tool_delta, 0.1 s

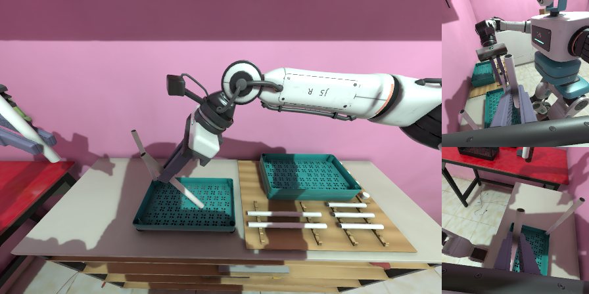R -130 271 229, -64 77 -9, -12 3 99, 13. L -320 158 205, 89 42 -17, -19 0 -98, 13. Base. Head 0 40. Camera 518, 0 64 77, 100 0 0

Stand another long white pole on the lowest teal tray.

R539498526501518498487 L500500500500500500487 B500500500
